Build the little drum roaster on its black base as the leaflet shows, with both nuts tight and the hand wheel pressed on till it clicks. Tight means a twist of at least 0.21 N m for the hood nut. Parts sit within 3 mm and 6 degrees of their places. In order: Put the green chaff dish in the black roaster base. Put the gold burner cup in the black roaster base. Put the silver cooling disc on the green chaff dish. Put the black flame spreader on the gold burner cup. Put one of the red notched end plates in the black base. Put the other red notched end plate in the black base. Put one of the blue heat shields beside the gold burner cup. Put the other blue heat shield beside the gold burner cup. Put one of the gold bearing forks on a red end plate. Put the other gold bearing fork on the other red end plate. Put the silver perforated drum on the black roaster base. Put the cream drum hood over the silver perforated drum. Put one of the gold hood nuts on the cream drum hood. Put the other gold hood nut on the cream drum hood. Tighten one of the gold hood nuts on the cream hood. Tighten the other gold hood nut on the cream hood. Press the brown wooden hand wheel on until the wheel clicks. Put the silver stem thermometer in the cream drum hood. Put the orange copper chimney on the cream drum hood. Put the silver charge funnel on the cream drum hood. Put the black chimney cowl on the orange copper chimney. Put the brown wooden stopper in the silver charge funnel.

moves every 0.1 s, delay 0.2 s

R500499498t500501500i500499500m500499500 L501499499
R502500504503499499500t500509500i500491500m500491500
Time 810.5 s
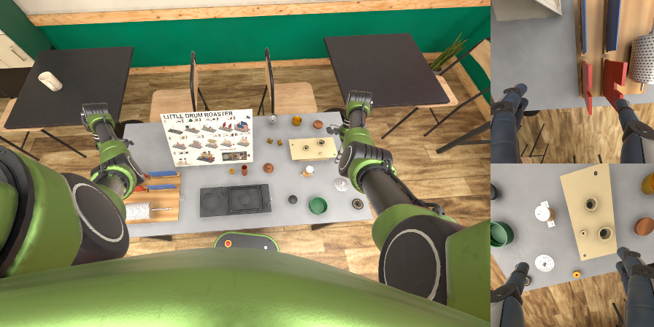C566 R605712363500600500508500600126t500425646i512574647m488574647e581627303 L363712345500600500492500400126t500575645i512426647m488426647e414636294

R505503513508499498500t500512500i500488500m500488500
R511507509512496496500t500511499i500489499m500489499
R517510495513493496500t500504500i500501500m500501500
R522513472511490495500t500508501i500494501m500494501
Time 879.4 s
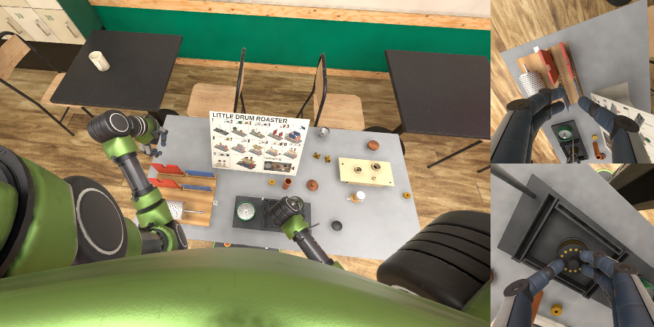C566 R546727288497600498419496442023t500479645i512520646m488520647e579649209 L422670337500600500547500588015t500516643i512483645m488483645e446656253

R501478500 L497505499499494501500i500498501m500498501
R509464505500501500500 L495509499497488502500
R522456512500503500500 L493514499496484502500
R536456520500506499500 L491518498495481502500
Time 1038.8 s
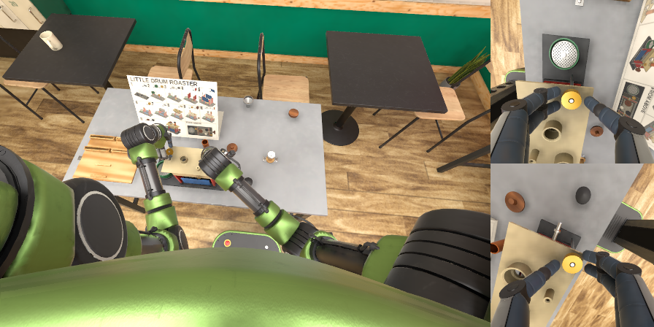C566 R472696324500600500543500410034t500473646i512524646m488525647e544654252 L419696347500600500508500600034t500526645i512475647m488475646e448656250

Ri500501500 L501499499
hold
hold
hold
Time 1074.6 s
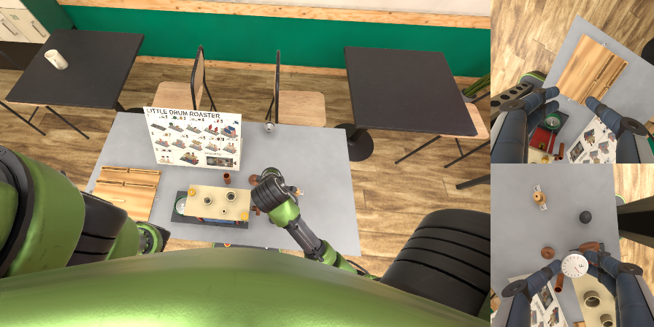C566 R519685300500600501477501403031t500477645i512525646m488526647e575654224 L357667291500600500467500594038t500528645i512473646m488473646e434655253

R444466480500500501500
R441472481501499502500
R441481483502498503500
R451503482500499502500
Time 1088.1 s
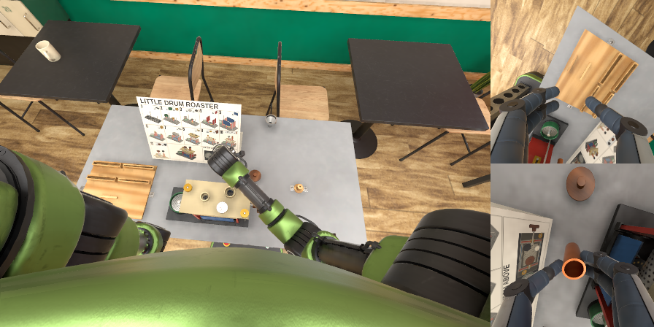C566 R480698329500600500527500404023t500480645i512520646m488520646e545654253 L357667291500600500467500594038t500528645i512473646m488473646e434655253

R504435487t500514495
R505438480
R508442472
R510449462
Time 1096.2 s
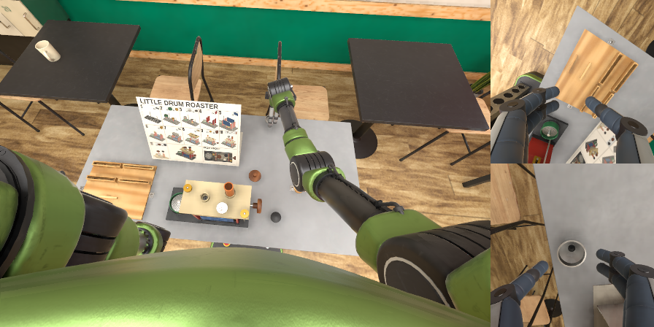C566 R533702401500600499492499400071t500455645i512543646m488544647e547633299 L357667291500600500467500594038t500528645i512473646m488473646e434655252

hold
hold
hold
hold
hold
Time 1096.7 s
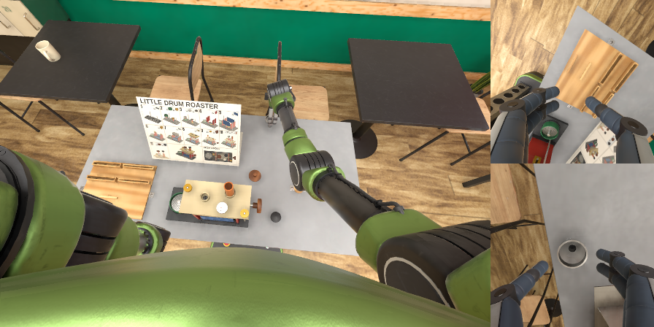C566 R532703401500600500492500400071t500455645i512543646m488544647e547633300 L357667291500600500467500594038t500528645i512473646m488473646e434655252

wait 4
R501506499
R501513499
R501520499
R501523499
R501520499500499500500
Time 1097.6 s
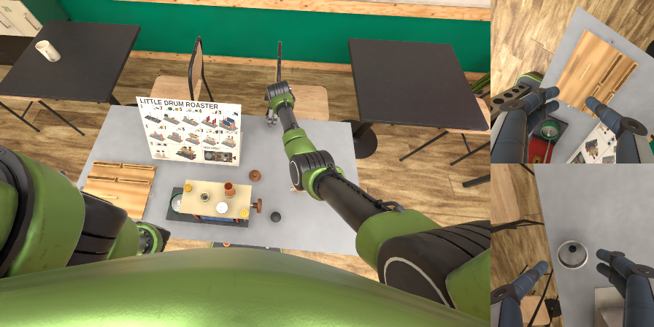C566 R532705401500600500492500400071t500455645i512543646m488544647e547633300 L357667291500600500467500594038t500528645i512473646m488473646e434655252

R500515498
R501508499
hold
hold
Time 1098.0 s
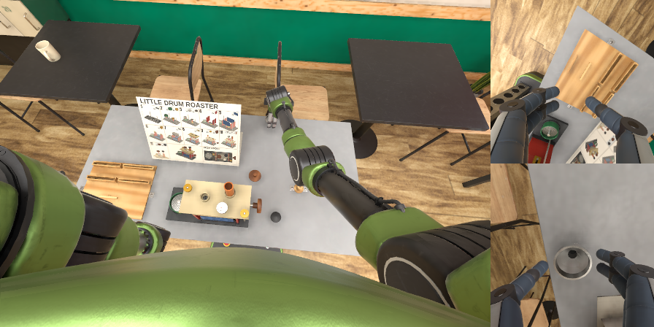C566 R532712401500600500493500400071t500455645i512543646m488544647e547631302 L357667291500600500467500594038t500528645i512473646m488473646e434655252

hold
hold
Rt500505500i500495500m500495500
hold
Rt500505500i500495500m500495500
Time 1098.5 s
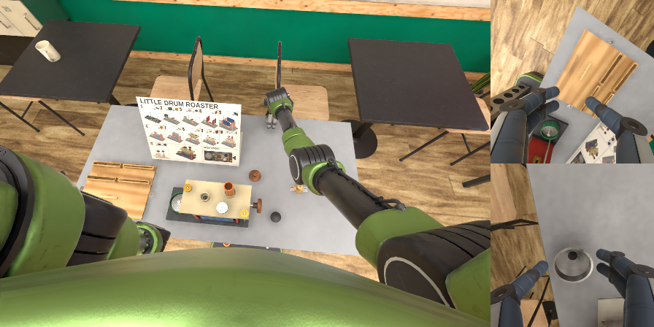C566 R532713401500600500493500400071t500455645i512543646m488544647e547630303 L357667291500600500467500594038t500528645i512473646m488473646e434655252

Rt500505500i500495500m500495500
Rt500505500i500495500m500495500
Rt500505500i500495500m500495500
Rt500505500i500495500m500495500
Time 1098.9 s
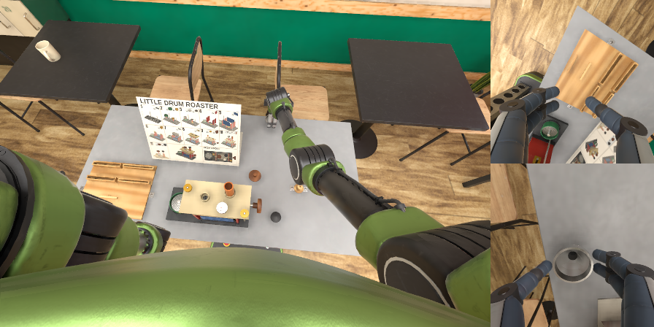C566 R532713401500600500493500400058t500462645i512537646m488538647e547630303 L357667291500600500467500594038t500528645i512473646m488473646e434655252

Rt500500501i500495500m500495500
Rt500503500i500498500m500497500
Rt500511498i500494499m500493499
Rt500518496i500490498m500490498
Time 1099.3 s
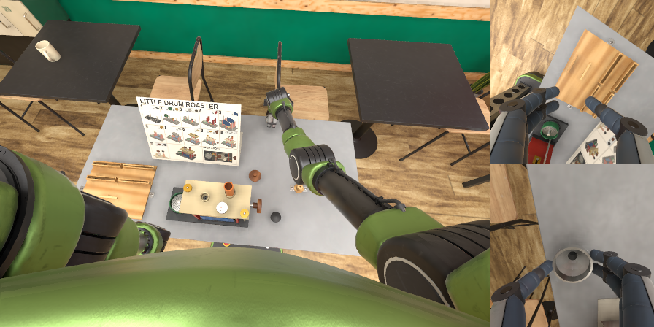C566 R532713401500600500493500400053t500463646i512533647m488534647e547630303 L357667291500600500467500594038t500528645i512473646m488473646e434655252

Rt500518495i500488497m500488497
R500490498t500518496i500486497m500486497
R500475497t500517496m500485497
R496459491500499500500
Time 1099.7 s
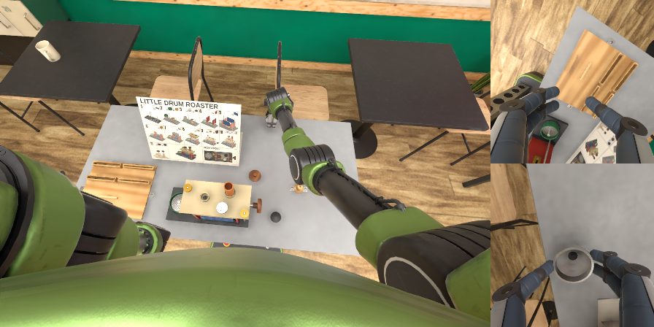C566 R532713401500600500493500400050t500467645i512534646m488534647e547630303 L357667291500600500467500594038t500528645i512473646m488473646e434655252

R490447482
R482445470500497500500
R475449459499496500500
R470456451499495500500
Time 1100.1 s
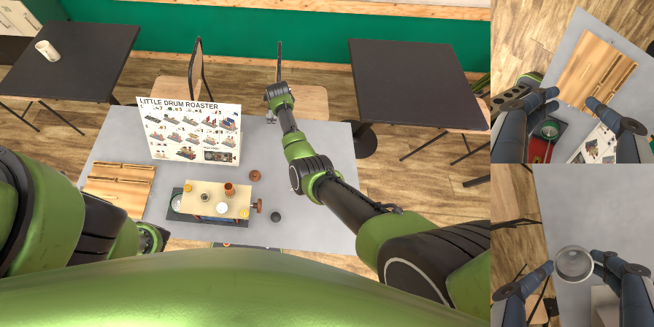C566 R530700398500600500494500400050t500467645i512534646m488534647e547635297 L357667291500600500467500594038t500528645i512473646m488473646e434655252

R467463445499494500500
R465468443499493500500
R464471442499493500500
R464473441499492500500
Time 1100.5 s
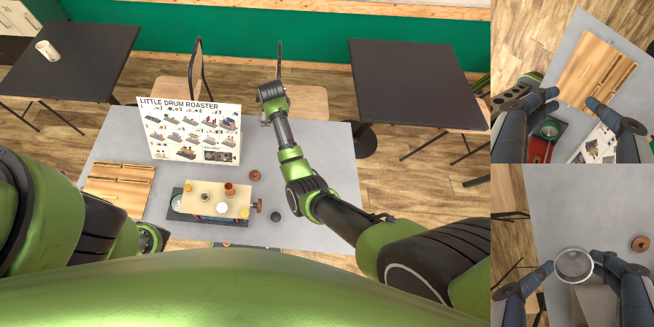C566 R521686383500600501499501400049t500467645i512532646m488534647e546643285 L357667291500600500467500594038t500528645i512473646m488473646e434655252

R464473441499492500500
R464473441499491500500
R464473441499491501500
R464473441499490501500
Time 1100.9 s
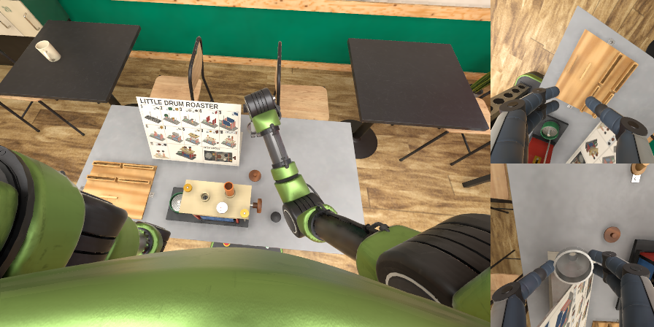C566 R507676362501600501510501400049t500467645i512532646m488534647e544650270 L357667291500600500466500594038t500528645i512473646m488473646e434655253

R464473442499489500500
R463472442499488500500
R463473442499488500500
R463472441499488500500
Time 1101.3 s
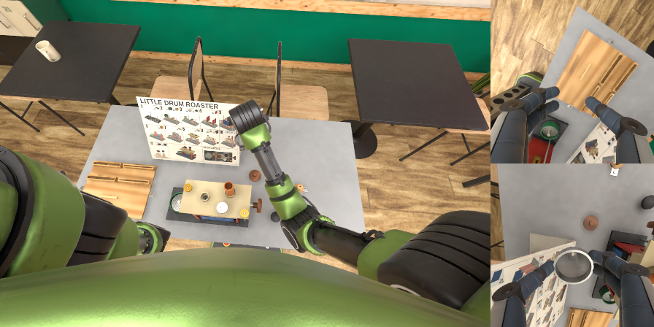C566 R497668345500600501520501402049t500467645i512532646m488534647e543651264 L357667291500600500467500594038t500528645i512473646m488473646e434655253

R463473441499487500500
R464473441499486500500
R463473441499486500500
R463476441499485500500
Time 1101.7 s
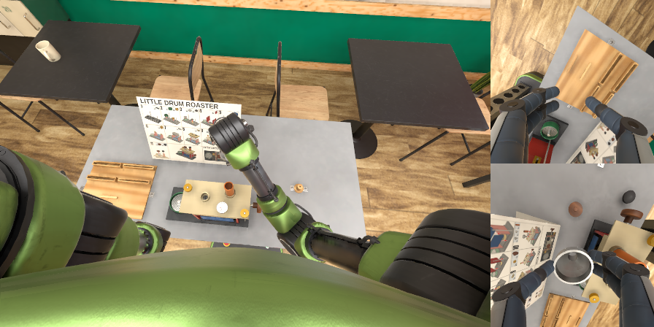C566 R485659326500600500533500406049t500467645i512532646m488534647e541652259 L357667291500600500467500594038t500528645i512473646m488473646e434655253

R462481440499485501500
R464496443499485501500
R468516449499487500500
R477531461499490500500
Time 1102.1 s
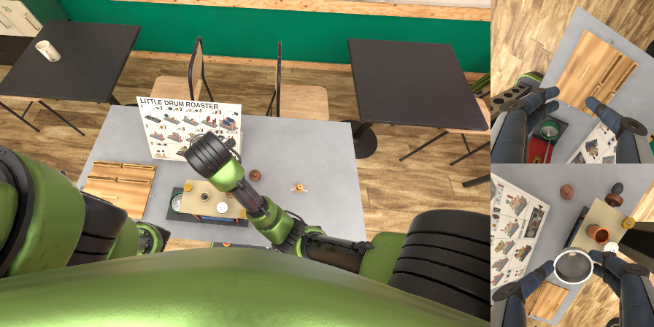C566 R473652307500600500548500413049t500467645i512532646m488534647e537652255 L357667291500600500467500594038t500528645i512473646m488473646e434655253

R486536476
R494530488500497501500
hold
hold
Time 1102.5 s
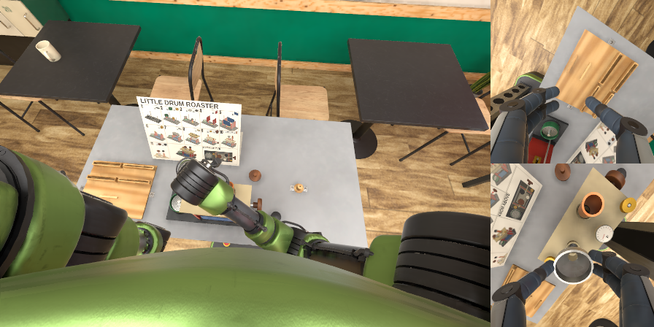C566 R466661295501600500557499418049t500467645i512532646m488534647e539653250 L357667291500600500467500594038t500528645i512473646m488473646e435655253

hold
R501500499
hold
hold
hold
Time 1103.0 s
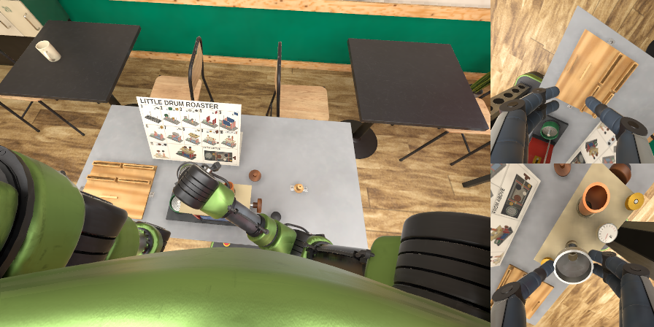C566 R465664294500600500558500419049t500467645i512532646m488534647e542654248 L357667291500600500467500594038t500528645i512473646m488473646e434655253

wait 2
R501500499
R501502500499500501500
R502503501498500501500
R502504501498500501500
R502504501498500501500
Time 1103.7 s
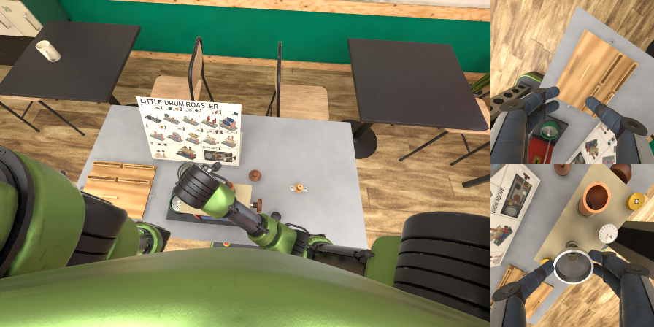C566 R466665295500600499558500419049t500467645i512532646m488534647e542654248 L357667291500600500467500594038t500528645i512473646m488473646e434655253

R502504500
R502503500499500501500
R502502499
R502502499
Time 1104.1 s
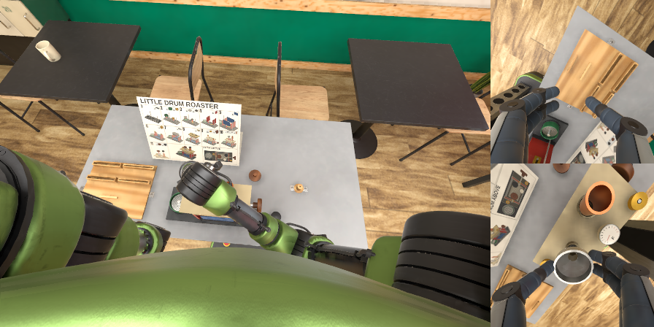C566 R466666295499600497558498419049t500467645i512532646m488534647e543654248 L357667291500600500467500594038t500528645i512473646m488473646e434655253

R501503499
R501505499
R501506499
R501507499
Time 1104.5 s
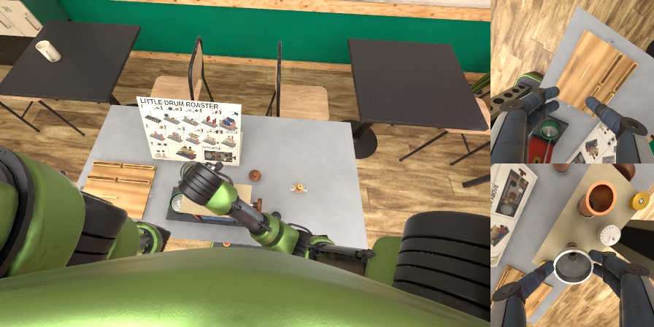C566 R466667295498600497558498419049t500467645i512532646m488534647e543654248 L357667291500600500467500594038t500528645i512473646m488473646e434655253

R501507499
R501506499
R501506499
R501505499
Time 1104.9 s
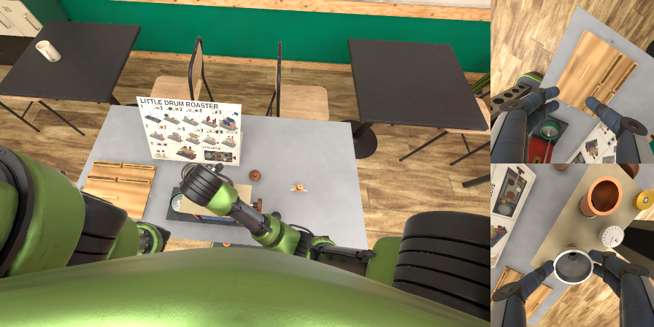C566 R466670295498600497558498419049t500467645i512532646m488534647e544655247 L357667291500600500467500594038t500528645i512473646m488473646e434655253

R501504499
hold
R501501499
hold
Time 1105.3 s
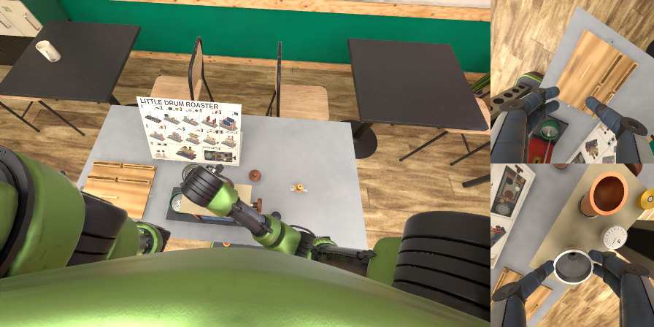C566 R466671295498600497558498419049t500467645i512532646m488534647e545655247 L357667291500600500467500594038t500528645i512473646m488473646e434655253

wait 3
R501501499
hold
hold
Rt500512498i500492499m500488498
Rt500504500i500497500m500496500
Rt500499500i500501500m500501500
Rt500498500i500502500m500502500
Rt500497500i500503500m500503500
Rt500496500i500504500m500504500
R501500498t500494500i500507500m500505500
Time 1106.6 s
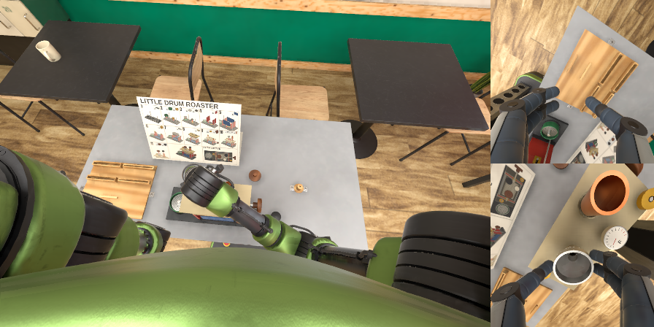C566 R466672295498600497558498419053t500464645i512534646m488536647e545655247 L357667291500600500467500594038t500528645i512473646m488473646e434655253

hold
hold
hold
R501497499m500500499
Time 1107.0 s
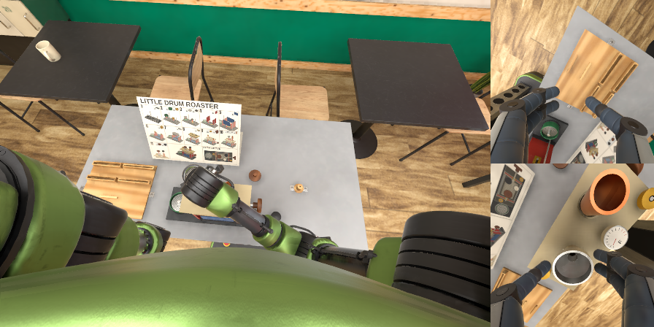C566 R466672295498600497558498419064t500459645i512540646m488541647e546655247 L357667291500600500467500594038t500528645i512473646m488473646e434655253

R501485500
R504472501
R516463504500502500500
R531463507500505500500
R547477509500507499500
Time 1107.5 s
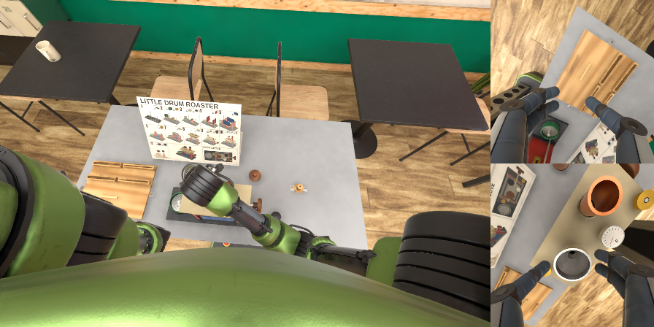C566 R466668295498600497558498419065t500458645i512541646m488541646e544655248 L357667291500600500467500594038t500528645i512473646m488473646e434655253

R558494509501508499500
R564507506501508499500
R566514502501509499500
R566516496501509499500
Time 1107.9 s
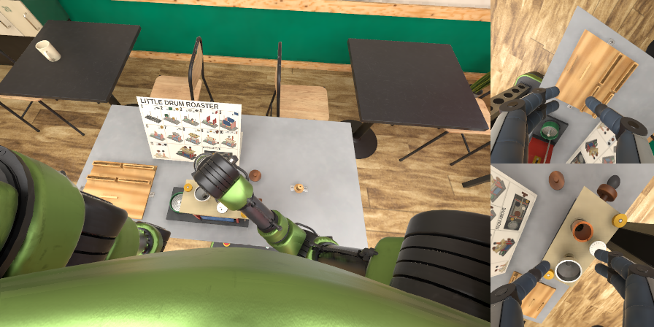C566 R479660298498600497553499415065t500458645i512541646m488541646e548655247 L357668291500600500467500594038t500528645i512473646m488473646e435655253

R565518491501509499500
R563521486501508499500
R560524482501508499500
R557530478501508499500
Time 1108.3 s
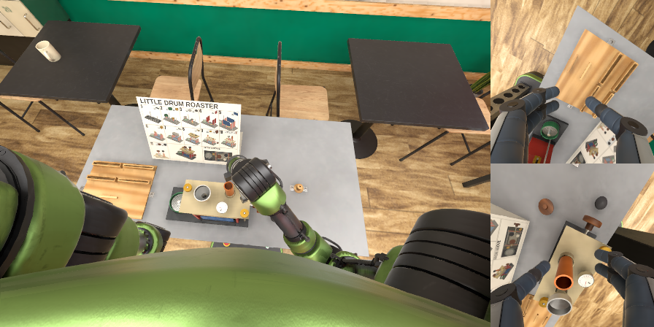C566 R500665299498600498544499410065t500458645i512541646m488541646e563656236 L357667291500600500467500594038t500528645i512473646m488473646e434655253

R553535476501508499500
R547542476501507499500
R540548476501506499500
R532554478501505499500
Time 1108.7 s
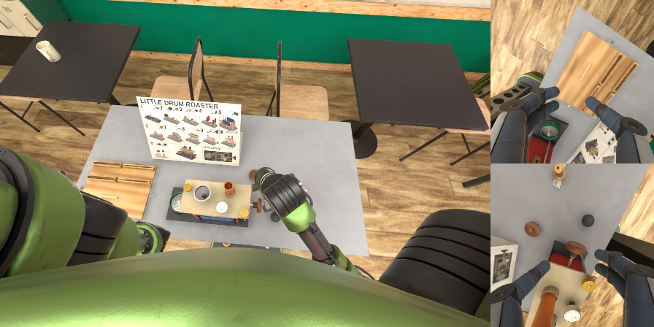C566 R519674293499600499535499406065t500458645i512541646m488541646e579651217 L357667291500600500467500594038t500528645i512473646m488473646e434655253

R526558481501504499500
R519561486500503499500
R513561490500502500500
R507553494
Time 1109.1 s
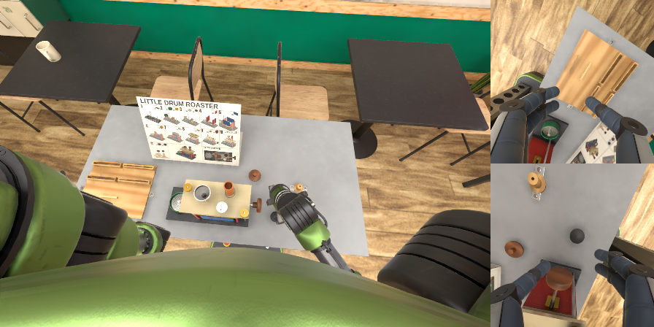C566 R531691287500600500529500404065t500458645i512541646m488541646e588643202 L357667291500600500467500594038t500528645i512473646m488473646e434655253

R504540497
R502524499
hold
hold
